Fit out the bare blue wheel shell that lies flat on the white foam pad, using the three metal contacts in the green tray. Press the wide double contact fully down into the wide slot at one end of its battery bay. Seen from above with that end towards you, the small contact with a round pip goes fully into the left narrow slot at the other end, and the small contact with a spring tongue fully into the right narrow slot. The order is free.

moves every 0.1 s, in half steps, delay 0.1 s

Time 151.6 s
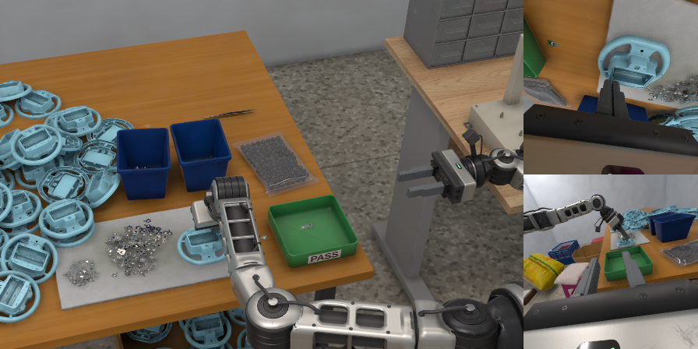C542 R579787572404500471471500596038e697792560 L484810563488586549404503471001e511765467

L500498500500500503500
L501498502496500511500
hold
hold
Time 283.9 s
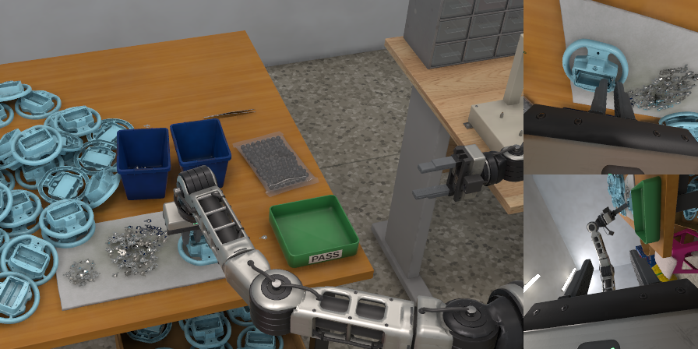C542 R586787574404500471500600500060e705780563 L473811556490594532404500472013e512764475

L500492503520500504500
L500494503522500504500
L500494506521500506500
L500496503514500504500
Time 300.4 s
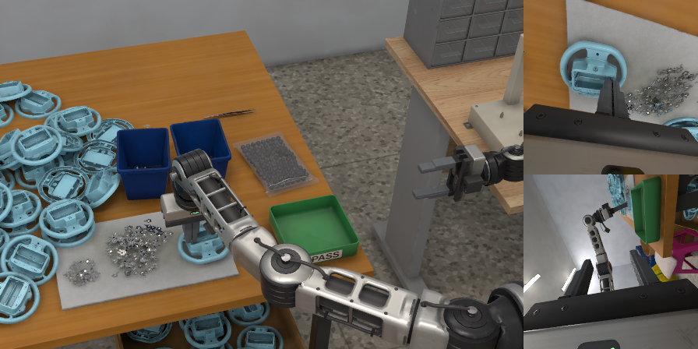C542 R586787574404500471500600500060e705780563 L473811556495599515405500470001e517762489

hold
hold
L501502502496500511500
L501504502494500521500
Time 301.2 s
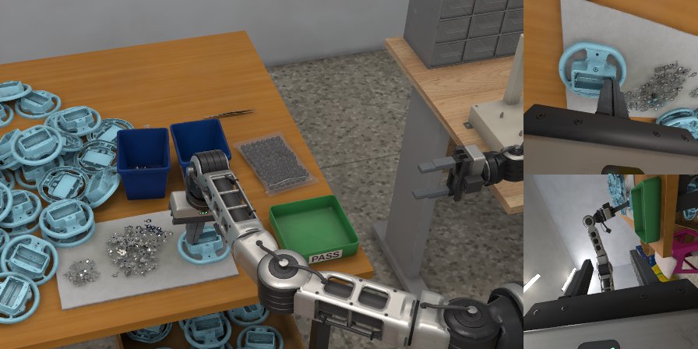C542 R586787574404500471500600500060e705780563 L473812556480597514406485470001e515763483

L499502498519500494500
L499502498513502481500
L497504500510504475500
L497504500510504478500
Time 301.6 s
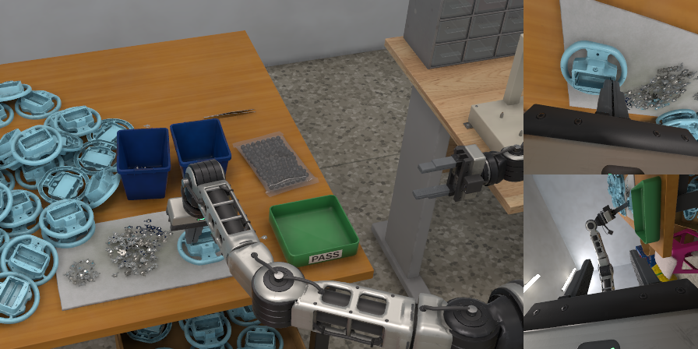C542 R586787574404500471500600500060e705780563 L473812556487596524405495470001e513763479

L499504498505500490500
L500504500500500503500
L500504500497500505500
hold
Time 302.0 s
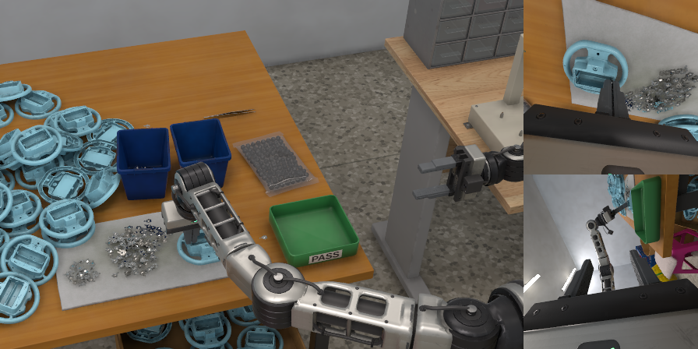C542 R586787574404500471500600500060e705780563 L473812556492596527405500470001e514764479

hold
L500502500
L500500500
L500496500
hold
L501496502
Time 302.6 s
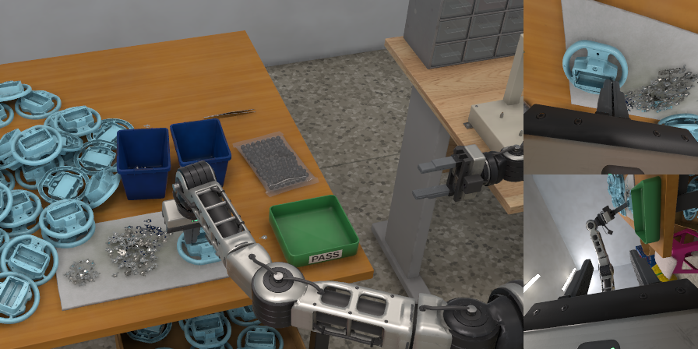C542 R586787574404500471500600500060e705780563 L472812556492596526405500470001e514763479

hold
hold
hold
L500498500506498513500
L500498500510496526500
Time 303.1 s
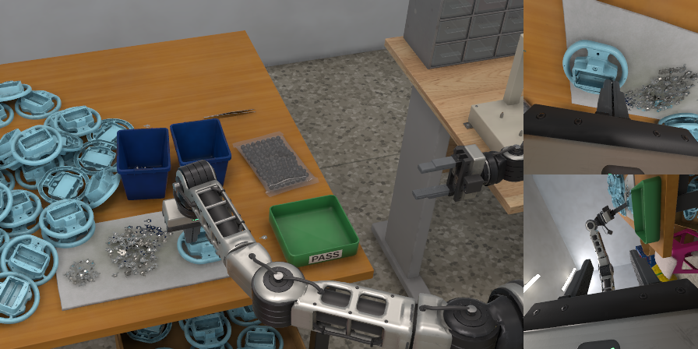C542 R586787574404500471500600500060e705780563 L473811556491596527405499470001e513763477

L502498499505496527500
L503500500499496517500
L500502500502500496500
L499500498506506476500
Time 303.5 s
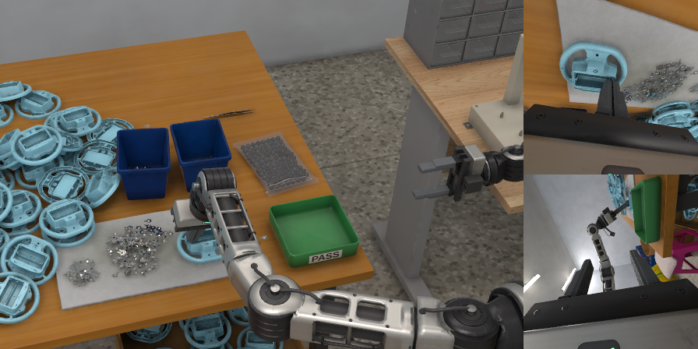C542 R586787574404500471500600500060e705780563 L473811556475592529407485467001e512764472

L496500498511508467500
L497500500511506470500
L500500500503502495500
L503500500494496521500
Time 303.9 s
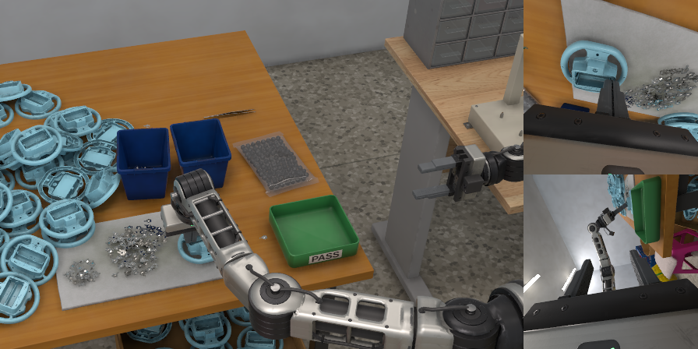C542 R586787574404500471500600500060e705780563 L472811555495593535404506471001e512764474

L503500500489492533500
L501500502489492530500
L501500502498498507500
L499500498506506479500
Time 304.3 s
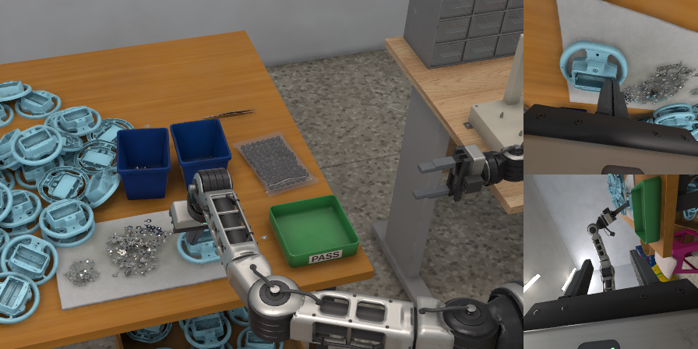C542 R586787574404500471500600500060e705780563 L473811556476593529407486467001e512764472

L496500498511508467500
L497500500511506470500
L500500500504502489500e500494506
L503500500496498511500
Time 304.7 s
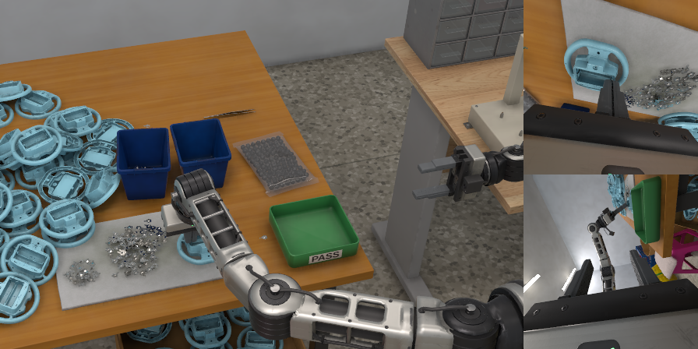C542 R586787574404500471500600500060e705780563 L472811555495593536404506471001e512765474

hold
hold
hold
hold
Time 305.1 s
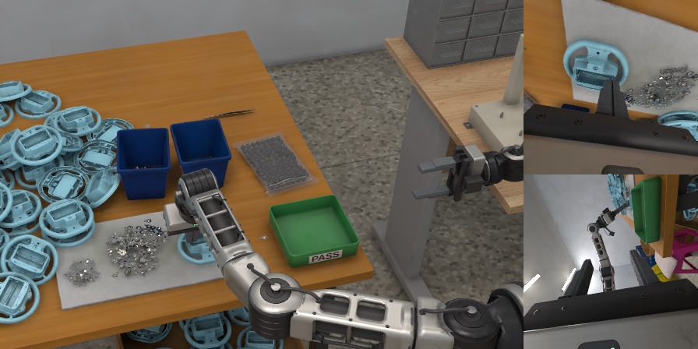C542 R586787574404500471500600500060e705780563 L473811556490593534405500470001e512764473

L498500501490498498500
L498500501480498496500
L500500503475500493500
L500500500474500491500
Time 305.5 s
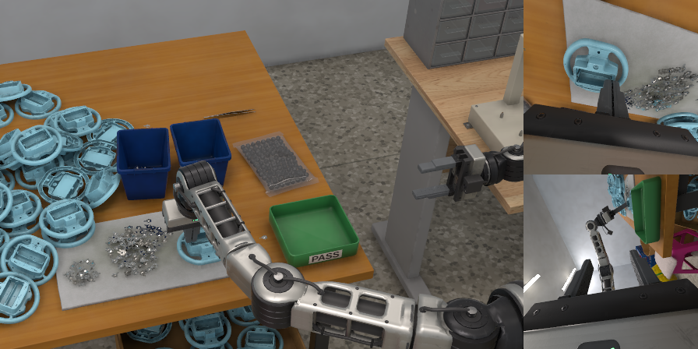C542 R586787574404500471500600500060e705780563 L472811556492596525405500469001e513763478

L503502500482500495500
L500504500
hold
L500502500
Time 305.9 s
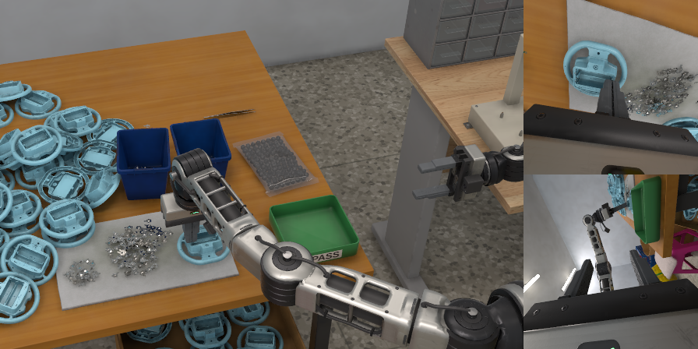C542 R586787574404500471500600500060e705780563 L472811556495599515405500469001e517762489

hold
hold
L500500500500500500512
hold
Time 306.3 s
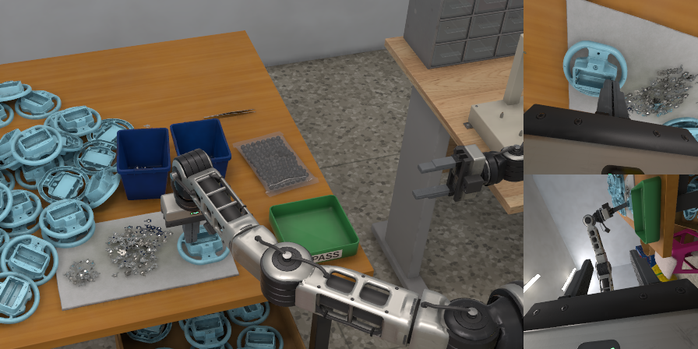C542 R586787574404500471500600500060e705780563 L473812556495599515405500469006e517762489

hold
L500496500
L498492501503500500500
L498492504514500504500
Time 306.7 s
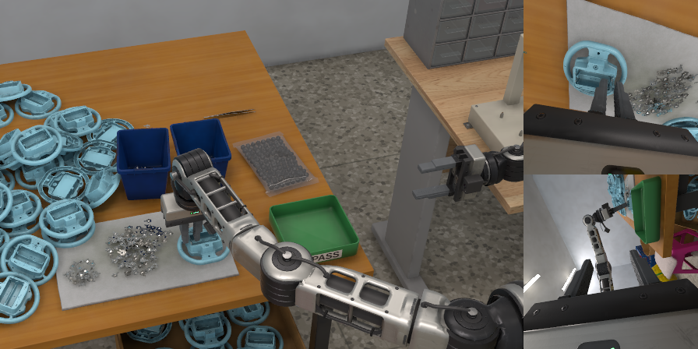C542 R586787574404500471500600500060e705780563 L473811556495599515405500469013e517762489

L498494504523500509500
L498494504529500509500
L498494507532500509500
L498494507532500509500
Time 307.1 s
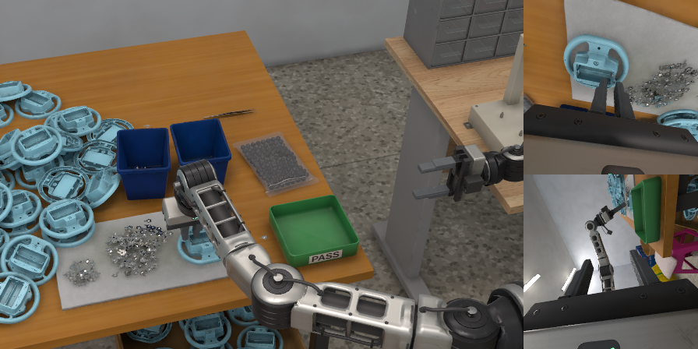C542 R586787574404500471500600500060e705780563 L472809557488593535405500469013e512764474

L498494507529500509500
L500496503518500505500
hold
hold
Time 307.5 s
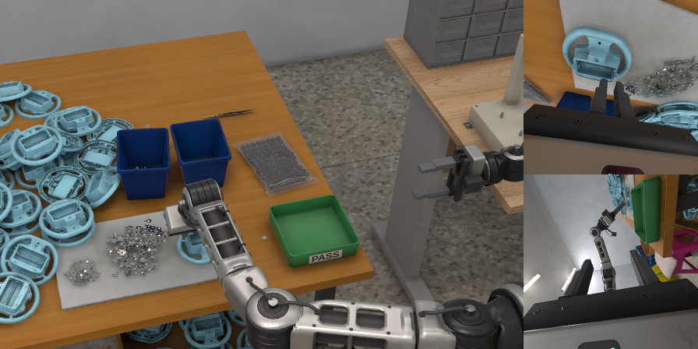C542 R586787574404500471500600500060e705780563 L472809558484587547405500469013e511765467

hold
L500500503500500500487
hold
hold
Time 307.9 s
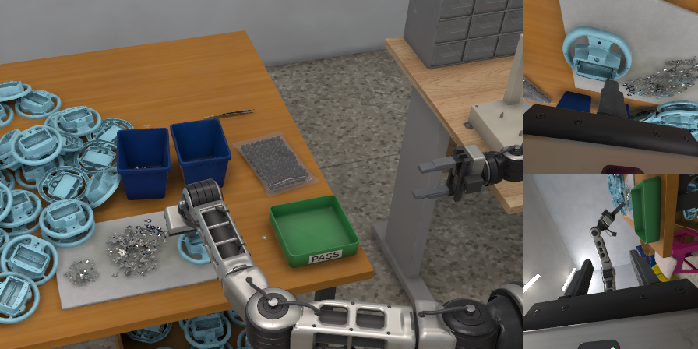C542 R586787574404500471500600500060e705780563 L472809558484587547405500469000e511765467

L500502500
L502518499
L502532499
L502526499
hold
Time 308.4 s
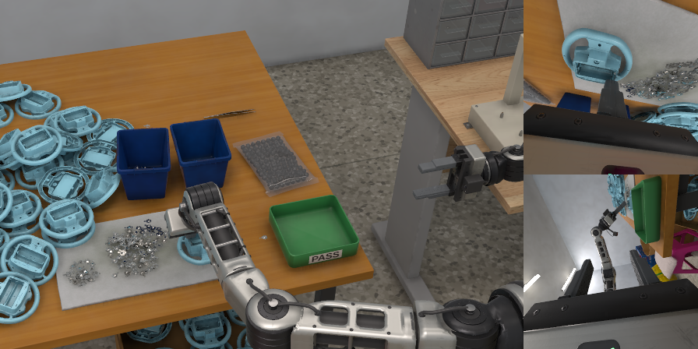C542 R586786574404500471500600500060e705780563 L472810558484586549405500469000e511765466

L500518500
L500514500
hold
hold
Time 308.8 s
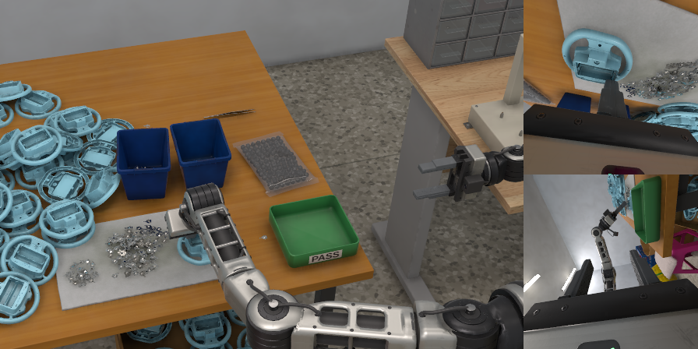C542 R586787574404500471500600500060e705780563 L472810558484586548405500469000e511765466

hold
hold
hold
hold
hold
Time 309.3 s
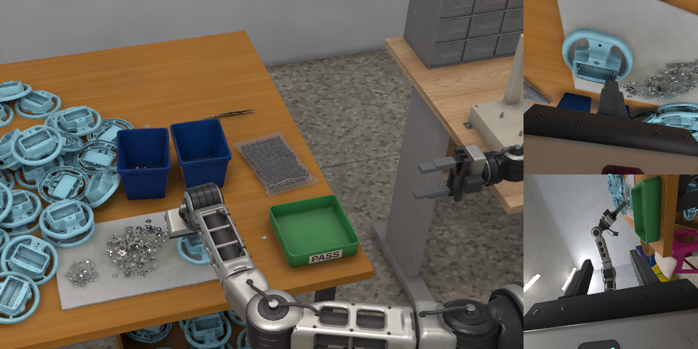C542 R586786574404500471500600500060e705780563 L472810558484586548405500469000e511765466

hold
L500502500
L499492498496500498513
L499492498492500497500
L499496498486500496500
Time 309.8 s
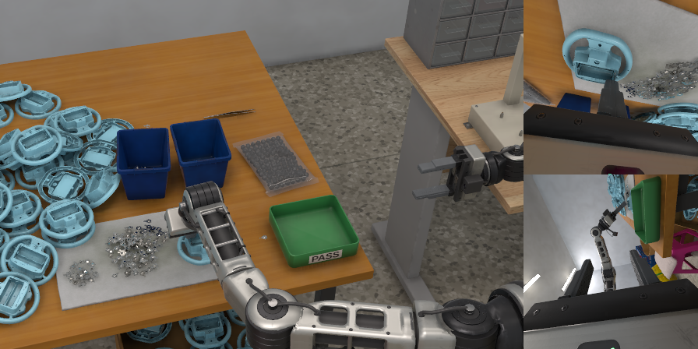C542 R586787574404500471500600500060e705780563 L472810558485587547405500469010e511765467

L500504497479500494500
L500508494474500491500e509486553
L502508493471500491500
L503506495471500491500
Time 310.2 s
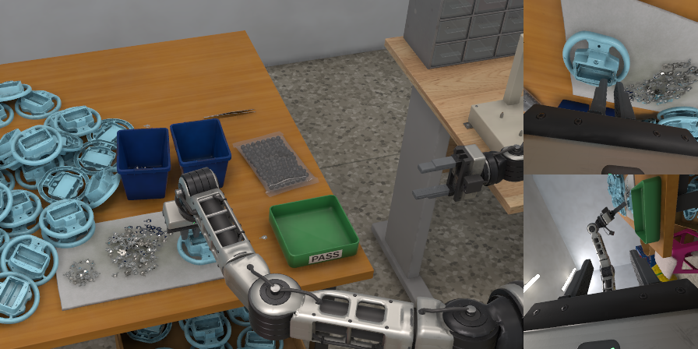C542 R586786574404500471500600500060e705780563 L472810557490594532405500469013e513763479

L503508495472500492500
L502508496475500493500
L502506496483500496500
L502502499493500498500
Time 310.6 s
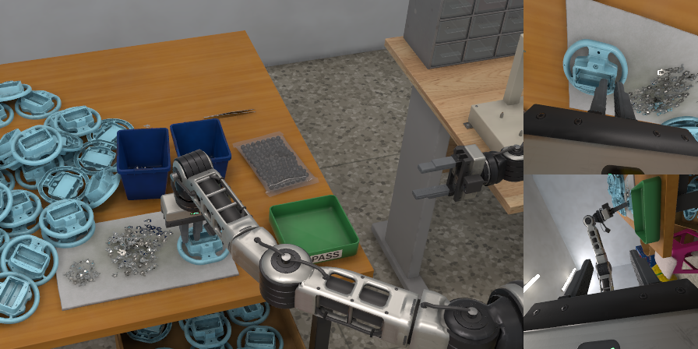C542 R586787574404500471500600500060e705780563 L472812556495599514405500469013e517762490

hold
hold
hold
L500500500500500500487
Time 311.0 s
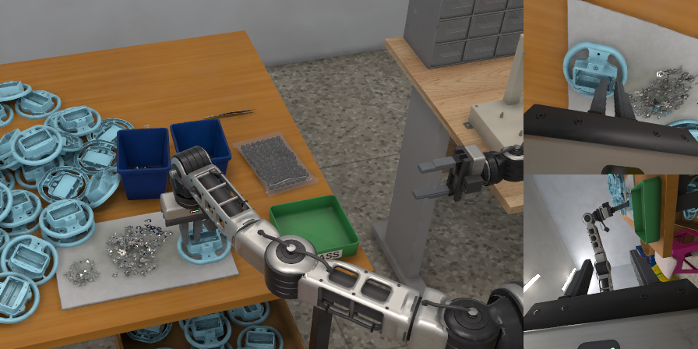C542 R586787574404500471500600500060e705780563 L473812556496599511405500469013e519761492

hold
hold
hold
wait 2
L500504500504500502500
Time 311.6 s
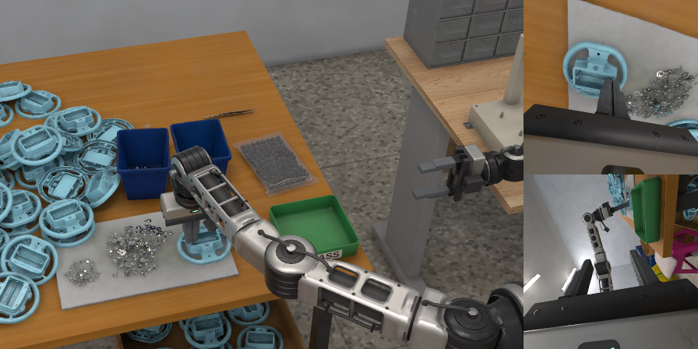C542 R586787574404500471500600500060e705780563 L473812556496599511405500469001e519761492

L499506498507500505500
L499506498504498517500
L500506500502498527500
L503504500504498523500
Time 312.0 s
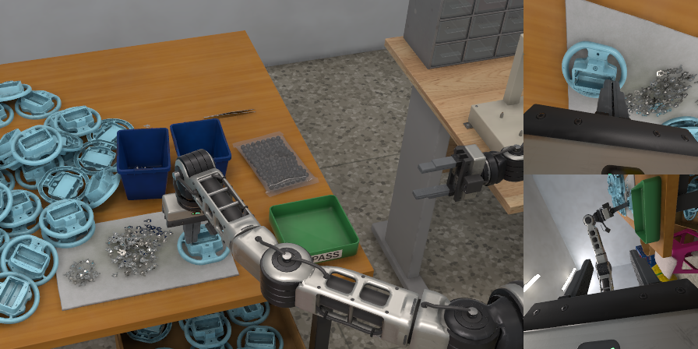C542 R586787574404500471500600500060e705780563 L473812556490599514405495469001e516762487

L502504499508500512500
L500504500512502495500
L497504497514502480500
L496504498513502475500
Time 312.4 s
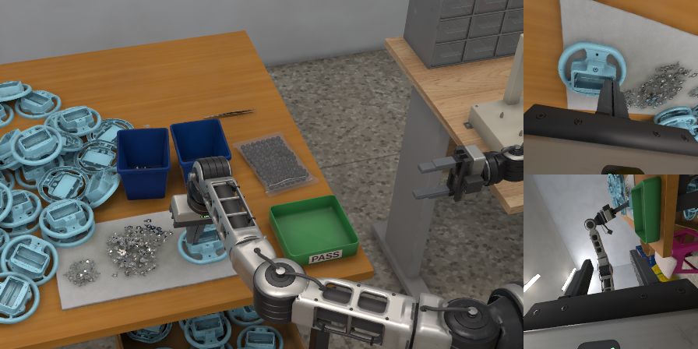C542 R586787574404500471500600500060e705780563 L473812556482596519406488468001e514763480

L496502498511502482500
L499504498505500503500
L500504500498496523500
L503504500497496527500
